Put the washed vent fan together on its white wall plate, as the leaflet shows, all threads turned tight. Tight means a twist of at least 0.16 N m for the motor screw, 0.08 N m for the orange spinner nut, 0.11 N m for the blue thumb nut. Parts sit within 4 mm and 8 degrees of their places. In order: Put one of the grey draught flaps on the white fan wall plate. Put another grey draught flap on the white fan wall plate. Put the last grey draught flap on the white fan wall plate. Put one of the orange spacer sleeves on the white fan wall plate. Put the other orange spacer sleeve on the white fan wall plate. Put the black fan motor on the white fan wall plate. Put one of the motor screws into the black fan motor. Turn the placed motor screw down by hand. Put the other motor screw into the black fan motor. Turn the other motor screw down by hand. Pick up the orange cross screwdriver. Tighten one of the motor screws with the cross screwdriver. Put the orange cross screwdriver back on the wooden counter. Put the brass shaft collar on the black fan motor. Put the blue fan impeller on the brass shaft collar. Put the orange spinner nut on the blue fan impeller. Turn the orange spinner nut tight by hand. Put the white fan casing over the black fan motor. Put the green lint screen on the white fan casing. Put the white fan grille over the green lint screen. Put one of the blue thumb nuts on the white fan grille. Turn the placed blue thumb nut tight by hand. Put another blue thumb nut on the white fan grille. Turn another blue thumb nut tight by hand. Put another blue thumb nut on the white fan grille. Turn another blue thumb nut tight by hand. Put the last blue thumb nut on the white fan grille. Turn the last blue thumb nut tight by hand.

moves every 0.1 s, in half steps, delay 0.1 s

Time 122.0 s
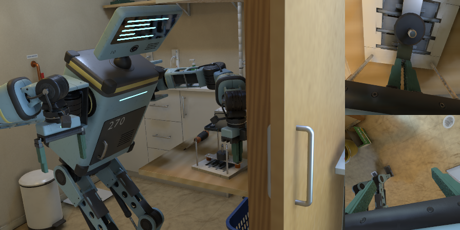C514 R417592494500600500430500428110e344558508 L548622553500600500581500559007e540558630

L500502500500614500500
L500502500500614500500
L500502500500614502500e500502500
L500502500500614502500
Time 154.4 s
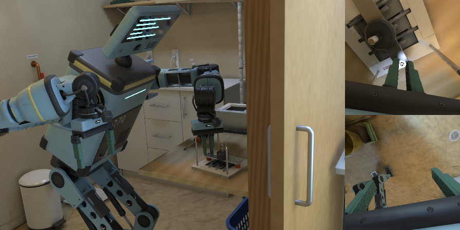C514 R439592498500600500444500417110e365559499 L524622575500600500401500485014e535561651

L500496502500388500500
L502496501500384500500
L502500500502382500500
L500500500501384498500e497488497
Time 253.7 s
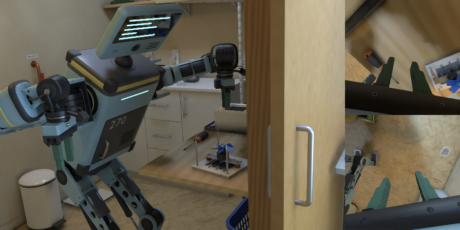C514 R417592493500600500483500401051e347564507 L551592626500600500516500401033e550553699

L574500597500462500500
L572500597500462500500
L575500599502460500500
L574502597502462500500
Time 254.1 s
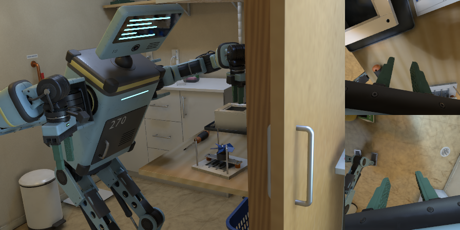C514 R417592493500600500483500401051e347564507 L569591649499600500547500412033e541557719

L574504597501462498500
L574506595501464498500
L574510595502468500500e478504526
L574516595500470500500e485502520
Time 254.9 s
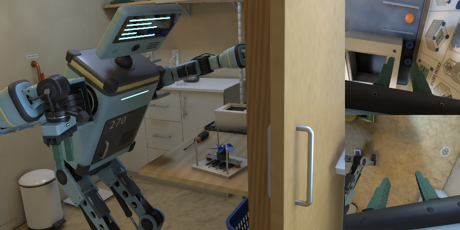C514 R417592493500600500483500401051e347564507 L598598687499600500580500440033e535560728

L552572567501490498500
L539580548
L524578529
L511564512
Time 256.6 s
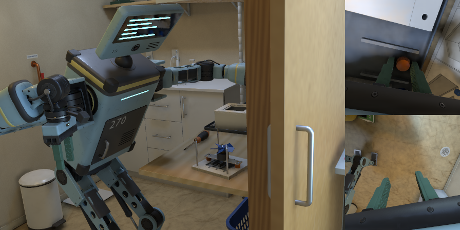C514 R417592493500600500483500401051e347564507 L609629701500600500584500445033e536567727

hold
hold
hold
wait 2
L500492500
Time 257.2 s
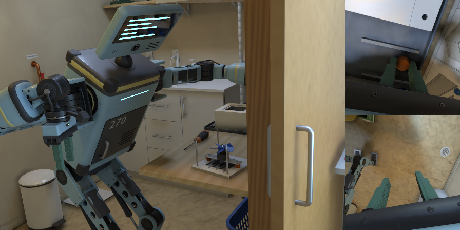C514 R417592493500600500483500401051e347564507 L609628701500600500584500445024e536567727

L500480500
L499446496
L493414487
L481396474
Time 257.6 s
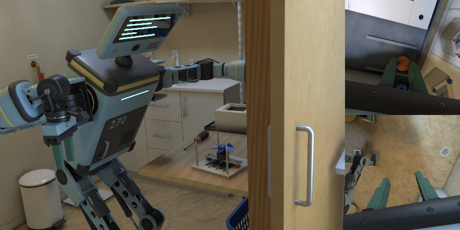C514 R417592493500600500483500401051e347564507 L608618700500600500584500445024e536565727

L471394460
Re500500502 L459402444e498474500
L447416429500498502500
L438434419500492502500
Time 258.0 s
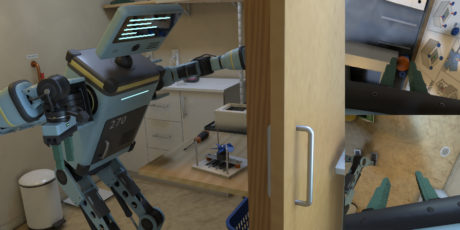C514 R417592493500600500483500401051e347564507 L601599691501600500584499446024e535561728

L434448410499484502500
L430462404499468502500
L425470401500454502500
L425480400500442500500e514480476
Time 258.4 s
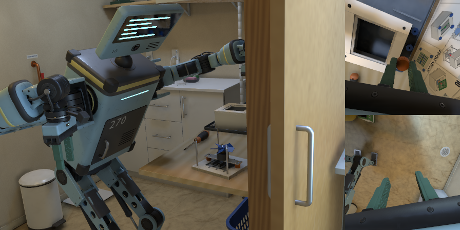C514 R417592493500600500483500401051e347564507 L585587670500600501594500465024e537558725

L425488400500434500500
L425494400498428500500e518470466
L426498403498426500500e521468460
L429498407498424500500e523468451
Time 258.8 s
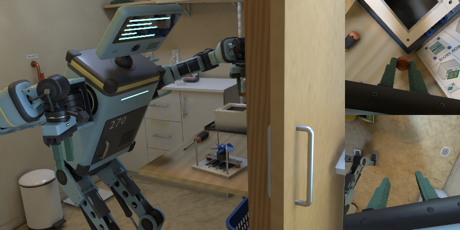C514 R417592493500600500483500401051e347564507 L571585652501600500600499509024e540553720

L429500407499422502500e525474444
L431500408500420500500e525474438
L432500410500418500500e523470430
L429500409500416500500e520466425
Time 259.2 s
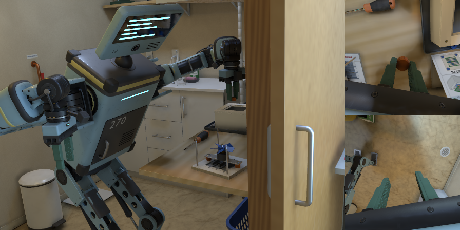C514 R417592493500600500483500401051e347564507 L554585630500600501574499568024e546545705

L432500410498416500500e515464420
L431500408500416500500
L428498405500414500500
L427500401500412500500
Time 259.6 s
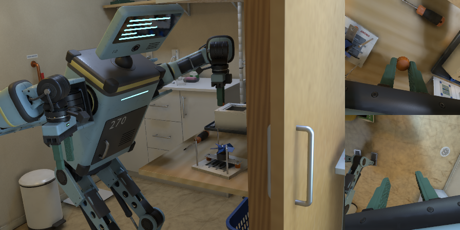C514 R417592494500600500483500401051e347564507 L538585610500600501520499598024e549538686

L429502399498412499500e490458395
L436510397500414498500e482462391
L454522392500420500500e478476388
L479538392498426500500
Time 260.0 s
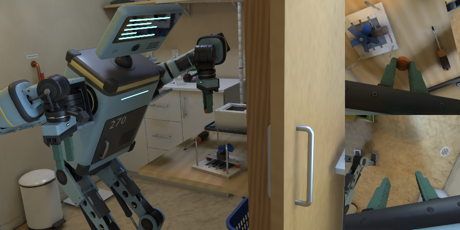C514 R417592493500600500483500401051e347564507 L525587588500600501459499591024e545530662

L507554397498432499500
L532564413498440499500e482516420
L547564432500452500500
L550554452498464499500
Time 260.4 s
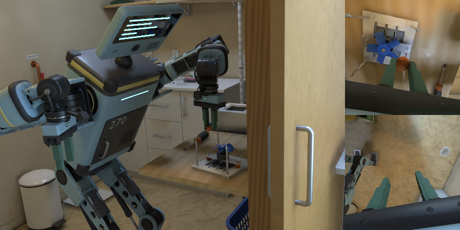C514 R417592493500600500483500401051e347564507 L529600568499600501424499565024e541534644

L544542470498476499500
L533528483500484498500
hold
hold
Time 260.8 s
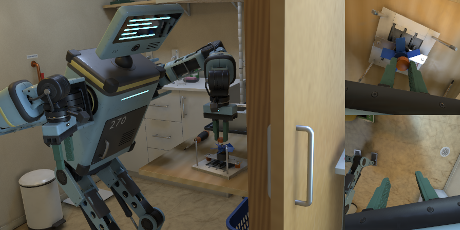C514 R417592493500600500483500401051e347564507 L536606564500600500416500555024e541538640

hold
L502500500
hold
L500502502
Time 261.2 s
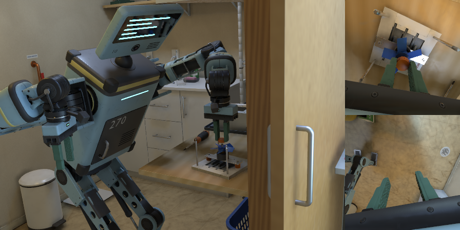C514 R417592493500600500483500401051e347564507 L536606564500600500416500555024e541538640

L500504502
L502506501
L502506501
L500506500
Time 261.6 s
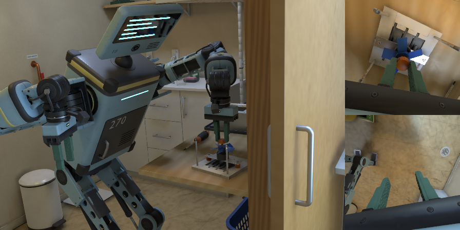C514 R417592493500600500483500401051e347564507 L536607564500600500416500555024e542538640

L500506500
L500508500
L500508500
L500506500
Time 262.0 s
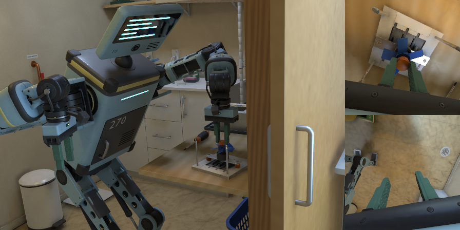C514 R417592493500600500483500401051e347564507 L536608564500600500416500555024e542539640

L500504500
hold
hold
L500504500
L500508500
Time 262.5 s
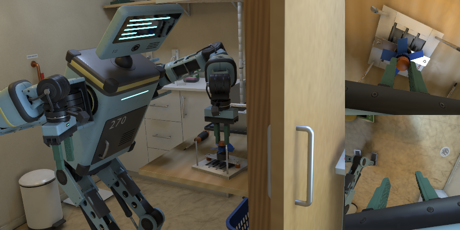C514 R417592493500600500483500401051e347564507 L536609564500600500416500555024e542539640

hold
hold
L500504500500548500500
L500502500500596502500
L500502500500614502500
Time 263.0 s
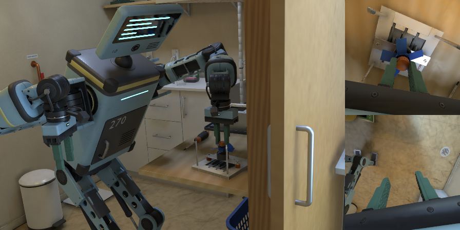C514 R417592493500600500483500401051e347564507 L536609564500600500424500565024e542540640

L500502500500616502500
L500502500500618502500
L500502500500618502500e504514501
L500502500500616502500
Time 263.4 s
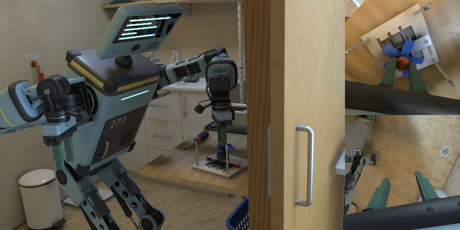C514 R417592493500600500483500401051e347564507 L536609564500600500510500599024e544545640

L500502500500616502500
L500502500500616502500
L500502500500616500500
L500502500500616500500e503510503
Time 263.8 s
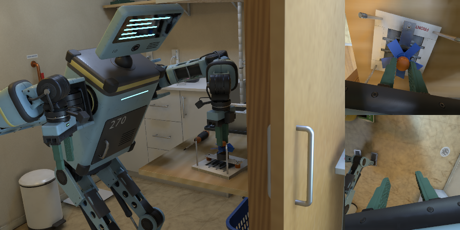C514 R417592493500600500483500401051e347564507 L536609564500600500582500557024e545549640

L500502500500616502500
L500502500500616502500
L500502500500616502500
L500502500500616502500
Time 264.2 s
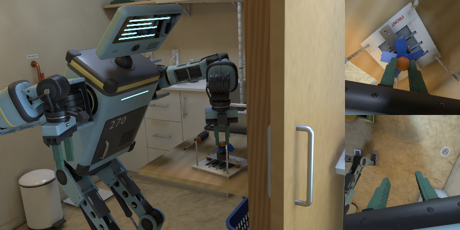C514 R417592493500600500483500401051e347564507 L536609564500600500597500475024e545551640

L500502500500616502500e502506501
L500502502500618502500
L500502502500616502500
L500502500500618502500
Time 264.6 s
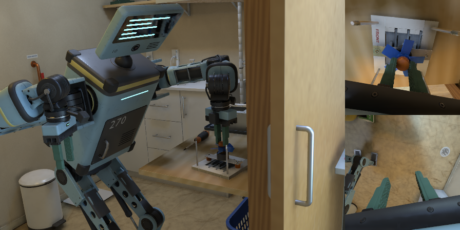C514 R417592493500600500483500401051e347564507 L536609564501600500554499416024e546552641

L500502500500618502500
L500502500502616501500
L500502500502616501500e499504496
L502502500500616502500
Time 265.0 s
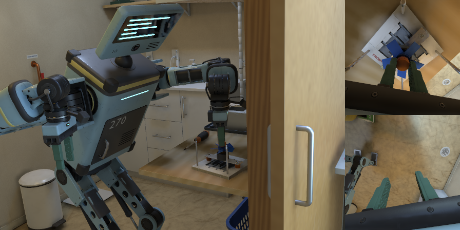C514 R417592494500600500483500401051e347564507 L536609564500600500471500404024e546555641

L502502500500616502500
L502502500500616500500
L500502500500608500500
L500502500500568500500
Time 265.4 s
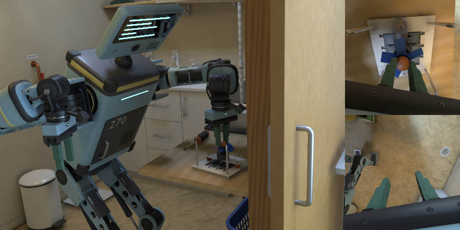C514 R417592493500600500483500401051e347564507 L536609564500600500405500469024e547557641

L500502498500526500500
hold
hold
L500502498500500500510
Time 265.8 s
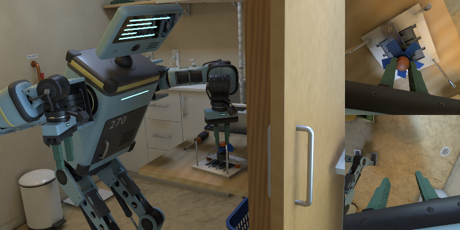C514 R417592494500600500483500401051e347564507 L536609564500600500401500489024e547557641

L500502500500500500509
hold
hold
L500498500500492500500
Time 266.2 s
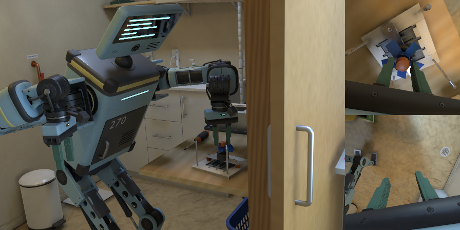C514 R417592493500600500483500401051e347564507 L536610564500600500401500489033e547557641

L500498498500452500500e499488502
L500498498500410500500
L502500500500390500500
L502502500500386498500
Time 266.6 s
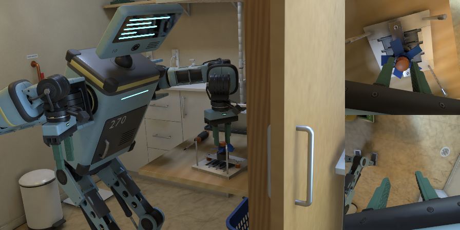C514 R417592493500600500483500401051e346564507 L536609564500600500410500456033e546556641

L500500500500384498500
L498498500500384500500
L500498500500384500500e499486502
L502500500500384500500
